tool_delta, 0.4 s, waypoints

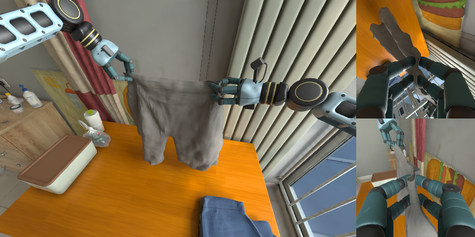R 119 208 394, -83 20 53, 54 1 84, 0, tips 19 -10 129, 19 4 127, -19 7 128, -19 -8 128. L -187 202 486, 49 85 21, 52 -48 70, 0, tips 18 9 129, 19 -7 128, -19 -9 130, -19 7 129. Base. Head 8 40. Camera 749, 0 65 76, 100 0 0

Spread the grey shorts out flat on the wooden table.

R500500499497500501500t500519490i500478486m500474484r500527483 L502499498495498507500t500483491i500526484m500528482r500474483 B500500500
